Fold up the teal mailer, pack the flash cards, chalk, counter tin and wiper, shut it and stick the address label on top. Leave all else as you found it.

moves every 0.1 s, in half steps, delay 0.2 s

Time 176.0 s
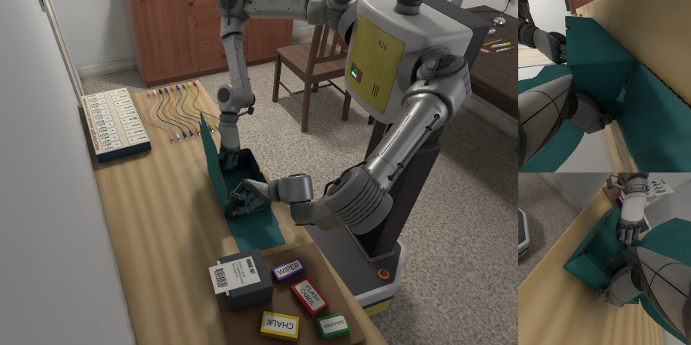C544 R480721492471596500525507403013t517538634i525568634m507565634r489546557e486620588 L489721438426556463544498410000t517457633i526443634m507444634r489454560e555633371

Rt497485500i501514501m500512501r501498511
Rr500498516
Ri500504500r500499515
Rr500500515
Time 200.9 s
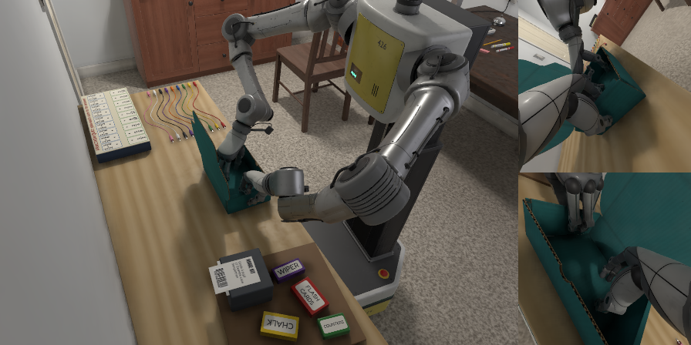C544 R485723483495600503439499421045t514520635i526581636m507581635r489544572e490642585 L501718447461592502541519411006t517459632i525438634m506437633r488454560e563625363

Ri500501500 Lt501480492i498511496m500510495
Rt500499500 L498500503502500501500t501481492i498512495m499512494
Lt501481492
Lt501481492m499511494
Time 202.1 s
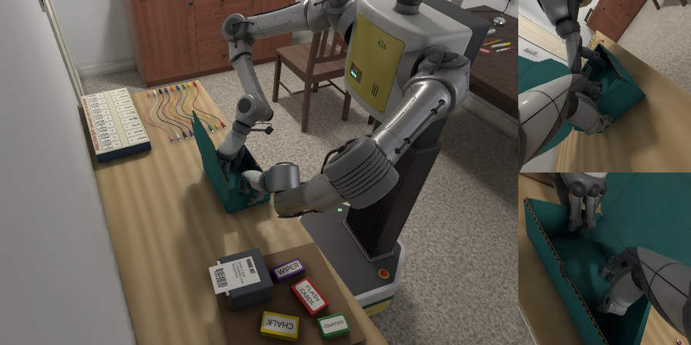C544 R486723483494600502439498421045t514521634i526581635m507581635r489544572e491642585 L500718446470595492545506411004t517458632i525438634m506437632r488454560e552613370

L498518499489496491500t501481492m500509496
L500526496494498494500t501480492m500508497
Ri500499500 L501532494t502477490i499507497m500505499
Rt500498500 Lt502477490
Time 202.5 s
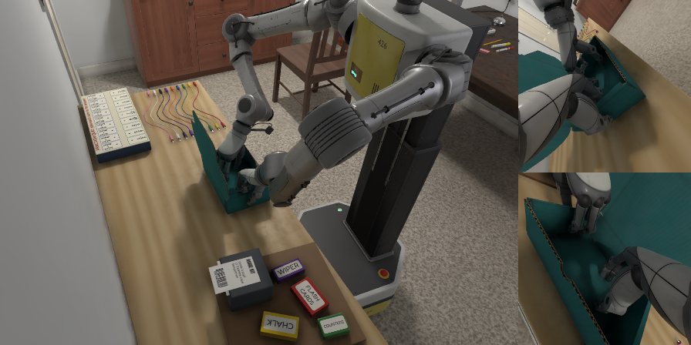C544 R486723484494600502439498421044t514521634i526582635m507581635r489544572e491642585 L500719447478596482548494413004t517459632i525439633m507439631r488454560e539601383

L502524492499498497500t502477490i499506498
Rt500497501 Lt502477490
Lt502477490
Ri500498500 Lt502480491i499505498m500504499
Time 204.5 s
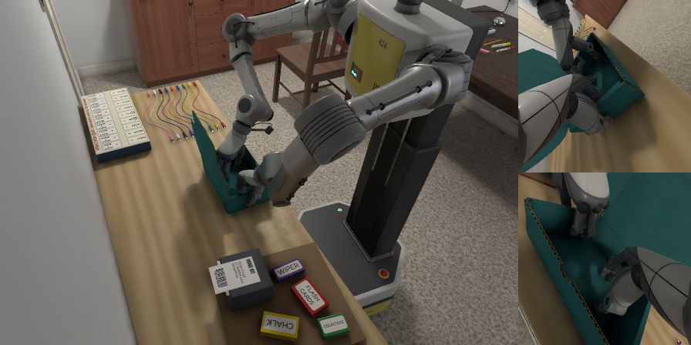C544 R486723484494600502439498421044t514521634i526581635m507581635r489544572e491642585 L500721447478596480548493413007t517460633i524438634m507437633r489453559e538601384

Lt500492497
Rt499494501 Lt500493498i500499500m500499501
L504524493t500494498
Ri499500500 L504526493t500495499
Ri500499500 Lt500495499i500499500m500499500
L505526491t500495499
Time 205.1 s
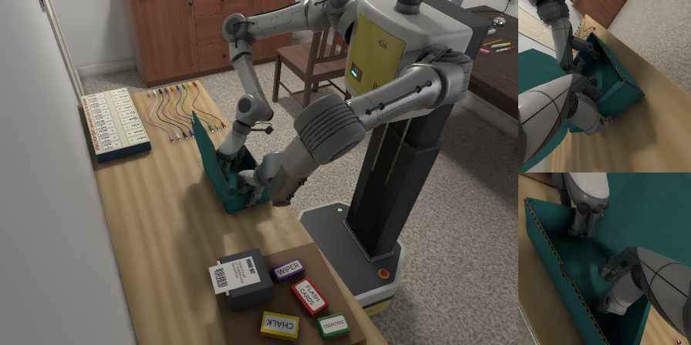C544 R486723484494600502439499421045t514521634i526582635m507581635r489544572e490642585 L500721447478596480548493413009t517461633i525437634m507436634r489453558e538602384

Lt500495499i500499500m500499500
Lt500495498m500499500
Lt500495498r500500503
Rt499493500 Lt500495499
Lt500495499
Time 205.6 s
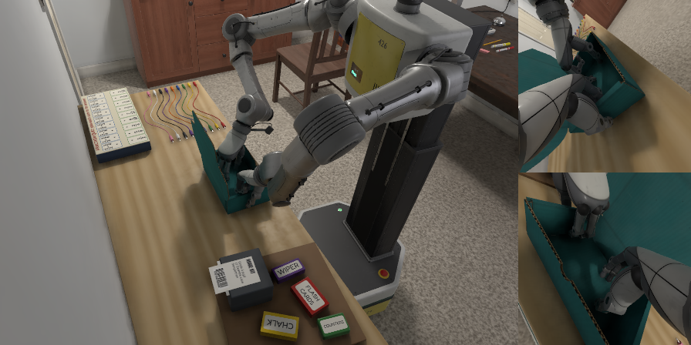C544 R486723484494600502439499421044t514521634i526581635m507581635r489544572e490642585 L499721447478595480548493413011t517462633i525436634m507434634r489453558e538602385

Rt499493501 Lt500495499
Rt499493501 Lr500500504
Lt500495499
Lt500495499
Lm500501500
Lt500494498i500501500
Lt500494498
Lt500494498r500501504
Rt499492501 Lt500495499
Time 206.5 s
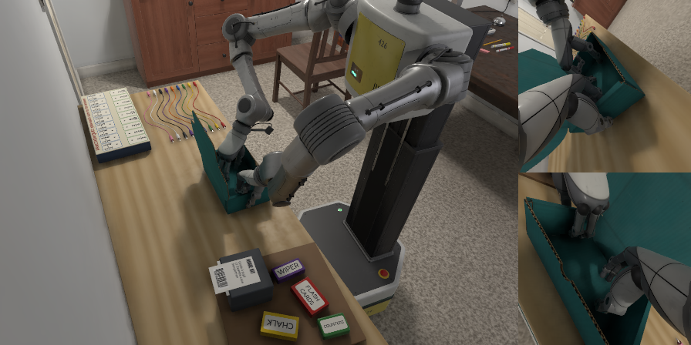C544 R486723484494600502439498421044t514521634i526581635m507581635r489544572e491642585 L500721447478595480548493413010t517462634i525437634m507435634r489454558e538602384

Lt500495499
Lt500494499r500500504
Lt500494498
Lt500494498
Lt500495498
Rt499493501 Lt500495498
Lt500495499
Lt500494499
Lt500494499
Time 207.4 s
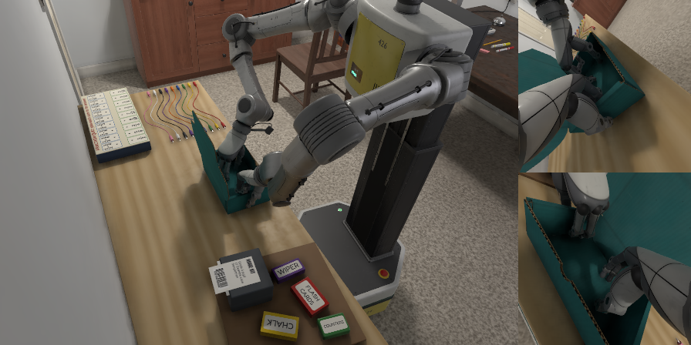C544 R486723484494600502439498421044t514521634i526581635m507581635r489544572e490642585 L500721447478595480548493413010t517462633i525437634m507435634r489454558e538602385

Lt500494498
Lt500494498
Lt500494498
Lt500494498
Lt500494498
Lt500494498
Lt500494499
Lt500494499
Lt500494499
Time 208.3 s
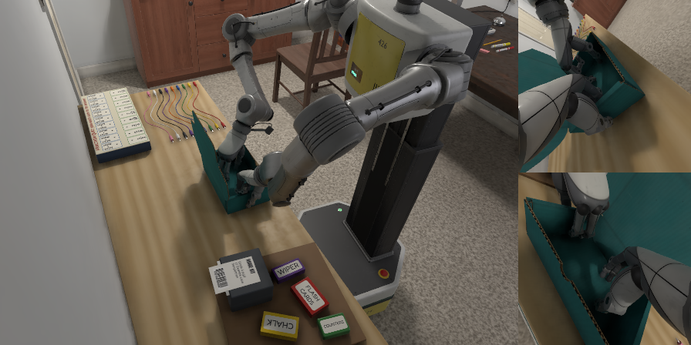C544 R486723484494600502439498421044t514521634i526581635m507581635r489544572e490642585 L500721447478595480548493413010t517462634i525437634m507435634r489454558e538602385

Lt500494498
Lt500494498
Lt500494498
Lt500494498
Rt499492501 Lt500494498
Lt500494498
Lt500494498
Lt500494499
Lt500494499
Lt500494498
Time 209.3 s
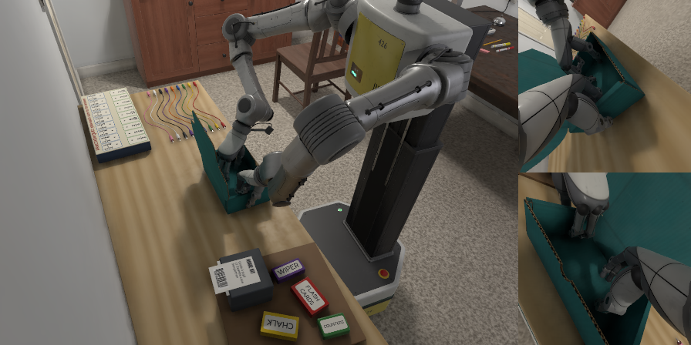C544 R486723484494600502439498421044t514521634i526581635m507581635r489544572e490642585 L500721447478595480548493413010t517462634i525437634m507435634r489454558e538602385

Lt500494498
Lt500494498
Lt500494498
Lt500494498
Rt499492500 Lt500494498
Lt500494499
Lt500494499
Lt500494499
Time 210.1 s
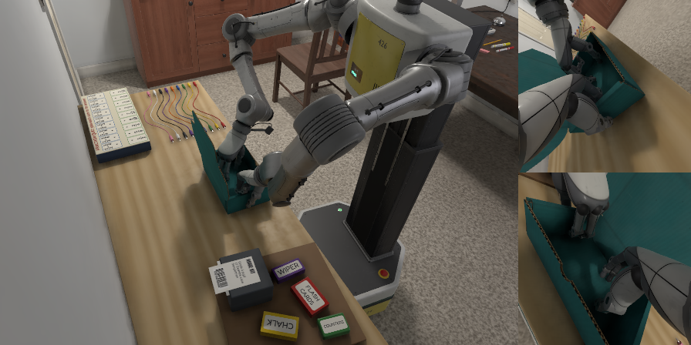C544 R486723484494600502439498421045t514521634i526581635m507581635r489544572e490642585 L500721447478595480548493413010t517462634i525437634m507435634r489454558e538602385

Lt500494498
Rt499493501 Lt500495498r500501502
Lt499504500i501492502m500493502r500502503
Lt496520501i501479502m500480502r500502506
Lt495528500i500476501m500475501r501502511
Lt496526500i500477500m500480500r501502512
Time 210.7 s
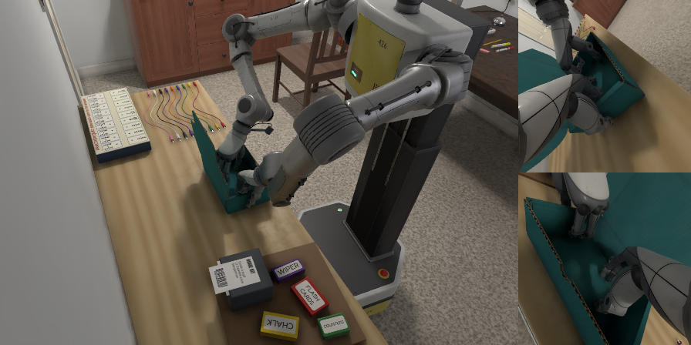C544 R486723484494600502439498421045t514520634i526581635m507581635r489544572e491642585 L499721447478595480548493413017t516464634i526432636m507431635r489454557e537602385

Li500486499m500487499r501502513
Rt499494501 Lr500501512
Lr500501513
Lr500500513
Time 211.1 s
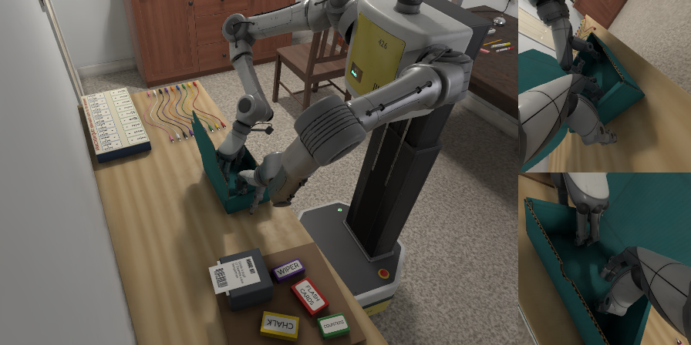C544 R486723484494600502439498421045t514520634i526581635m507581635r489544572e491642585 L500721447478595480548493413071t511492634i526405636m507406635r490456561e538602384

Lr500500513
L505526491r500499514
L505520491
L502514492r499499514
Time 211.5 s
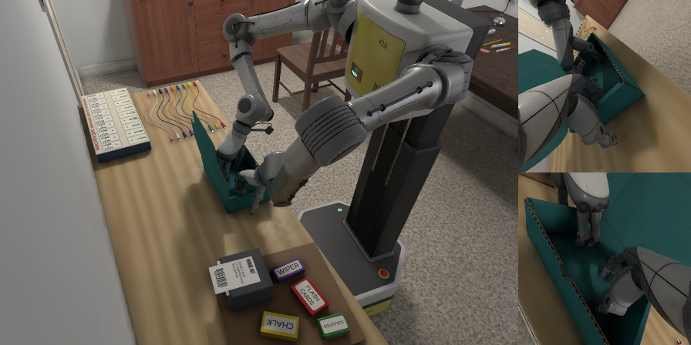C544 R486723484494600502439498421044t514521634i526581635m507581635r489544572e491642585 L500720447477595480549494413073t511494634i526404635m507404635r490457564e538602384

Rt499494501i499500501 L501510494r499498515
L501504494r499497515
L501494494501500494500r500497513
Ri500501500 L499482497r500497510
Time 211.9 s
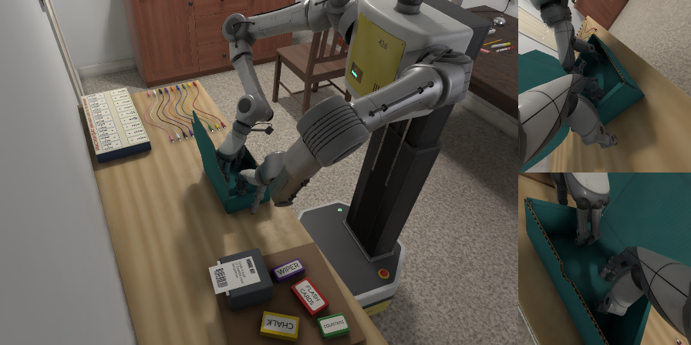C544 R486723483494600502439498421045t514520634i526581635m507581635r489544572e490642585 L500719446477596481549494413073t511494634i526404635m507404635r489458570e539601383

Ri500502500 L498462499r500499508
R504508505t499496501 L500438500r500499497
R504470505i500503500 L504416500r500501492
R502426504t499496501 L507410497500496500500r500502492e520414502
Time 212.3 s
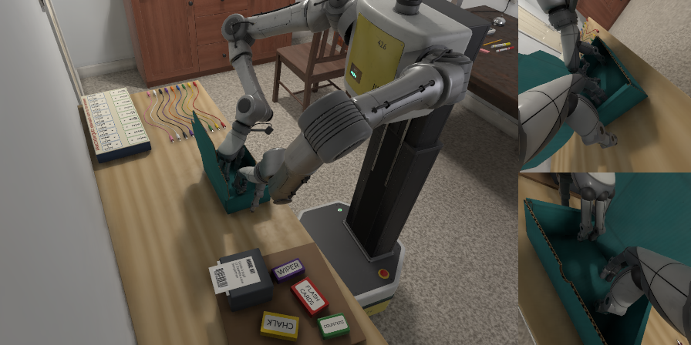C544 R485723483495600502440498420045t513519634i525579636m507581635r489544572e491642585 L500715446479596481549494413073t511494634i526404635m507404635r489455584e540596382

R502398501t500502500i501500500 L516430482503484499500r500501493e525430497
R504396505t501504499e481422507 L526454464504472500500r500501495e531456484
R501402517500496500500t501504499i500499500 L530472455504466500500e535478470
R499412537497490501500 L531480453503464499500e540494461
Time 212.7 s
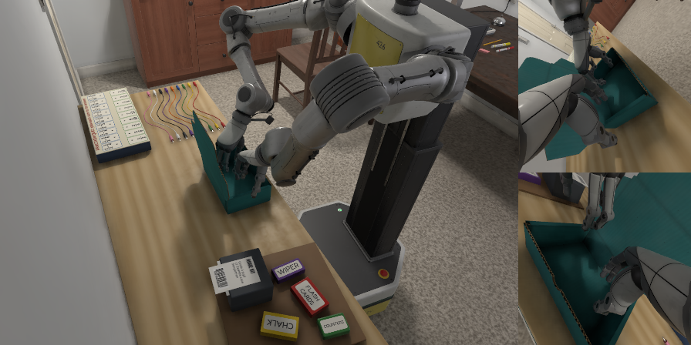C544 R486707484494600501439497421049t513517635i526582636m507581635r489544572e488630588 L502697443481596481555495417073t511494634i526404635m507404635r489456574e546577381

R498440569492484502500 L532486454503464499500e548510452
R498464597489480503500 L532486454504464500500e556518445
R498478608487478502500 L532486451503464502500e560522443
R498482608487476502500 L532490447503464502500e565528443
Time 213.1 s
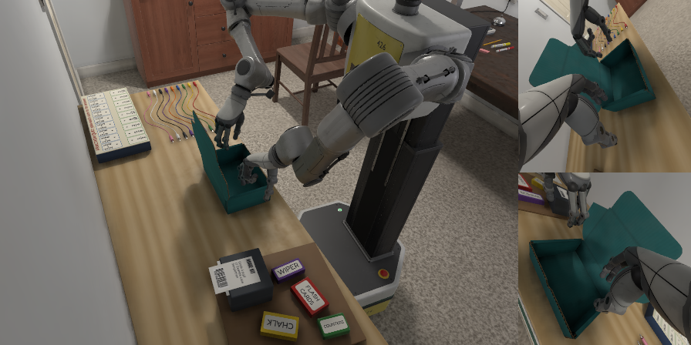C544 R485692494493600497446493416045t514520634i525581636m507581635r489544572e495616606 L509693433487597480575497434073t511494634i526404635m507404635r489457572e557578370

R496484607487476502500 L532494440504464500500e574536444
R495484605488476500500 L531496437504464500500e580538445
R497484606488476500500 L529498436504464500500e581540451
R496484607489476503500 L528500435503464502500e580540457
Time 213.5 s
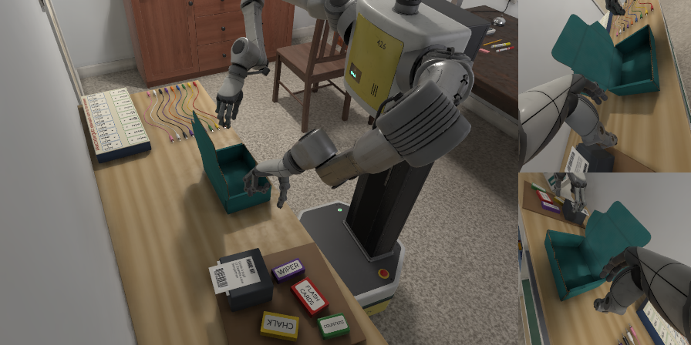C544 R484687517492599486462484409045t514520634i525581636m507581635r489544572e514603627 L515690421491598481590500457073t511494634i526404635m507404635r489457572e574584358

R495484609487476502500 L530502434502464501500e578536463
R496484600488478500500 L531502433503464499500e576526471
R499492563493488500500 L530502432504466500500e567514482
R500500523498496499500 L530500432503466502500e558502489
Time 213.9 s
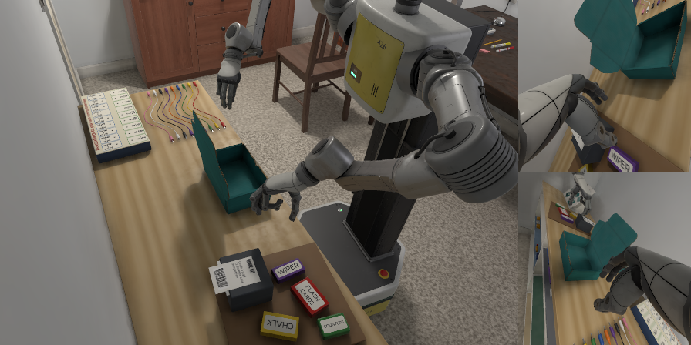C544 R482683539494597476479475405045t514520634i525581636m507581635r489544572e529591636 L522690407496598482598501483073t511494634i526404635m507404635r489457572e592591350

L530502432503464502500e552496492
L529502433504464500500
L531500433504464500500
L531500433503464499500e555506494
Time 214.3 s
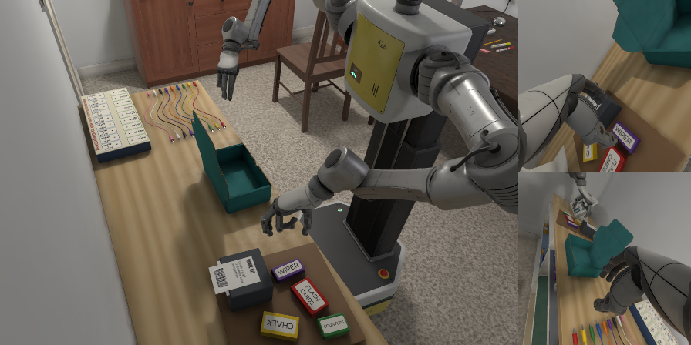C544 R482683544495596474482474405045t514520634i525581636m507581635r489544572e530590636 L527690395499599485600502506073t511494634i526404635m507404635r489457572e602591348

L531506433503464499500e547508496
L531512433504464500500e535500500
L530518434503464502500
L528522438502466501500
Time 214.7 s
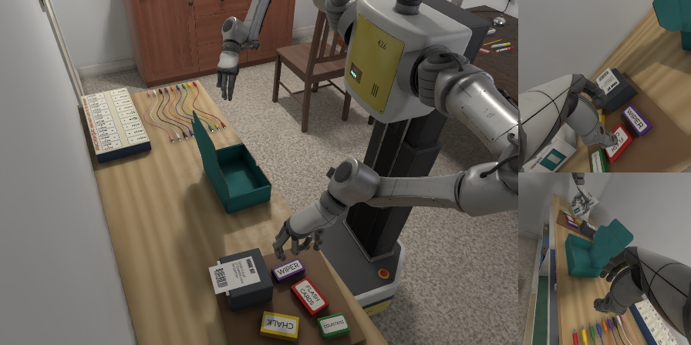C544 R482683544495597474482474405045t514520634i525581636m507581635r489544572e530590636 L535692378504599489594500535073t511494634i526404635m507404635r489457572e616591348

L518516462502480501500
L508506486500494500500
hold
hold
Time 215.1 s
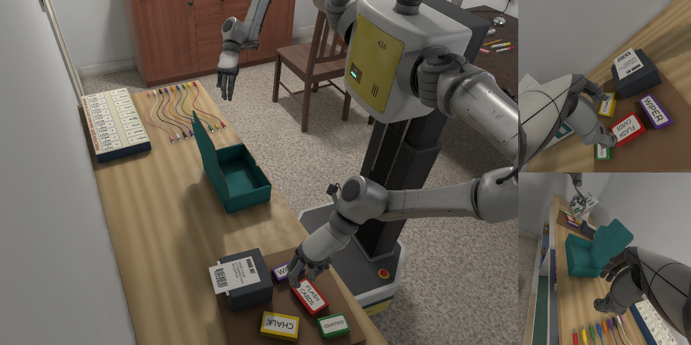C544 R482683544495597474482474405045t514520634i525581636m507581635r489544572e530590636 L539695368504600492585500553073t511494634i526404635m507404635r489457572e619592348

hold
hold
hold
hold
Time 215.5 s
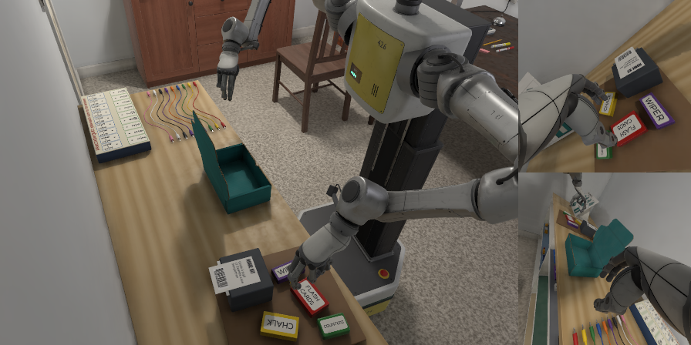C544 R482683544495597474482474405045t514520634i525581636m507581635r489544572e530590636 L539695368505600492585500552073t511494634i526404635m507404635r489457572e619592348

hold
L505530499t500502499i500499500m500499500
L508560498500502500500
L508572498
L505566499500502500500
L503562499e466540498
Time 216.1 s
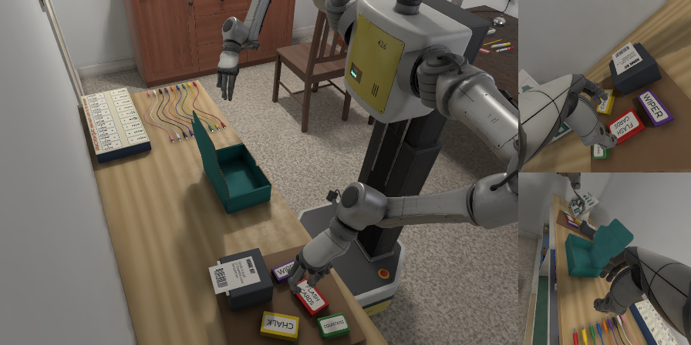C544 R482683544495597474482474405045t514520634i525581636m507581635r489544572e530590636 L540704368505600492586500552076t511495634i526404635m507403635r489457572e615598347

L502558501e469536497
L501546503e475532499
L503532502e480524502
L502516501
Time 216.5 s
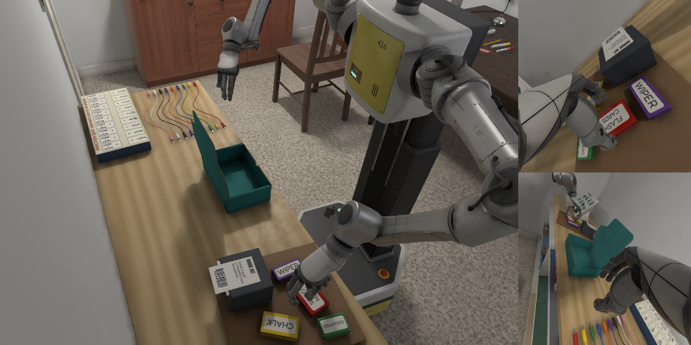C544 R482683544495597474482474405045t514520634i525581636m507581635r489544572e530590636 L540717368505600492586500551076t511496633i526403635m507403635r489457572e609605346

hold
hold
hold
L503498499t501494500i500504500m500504500
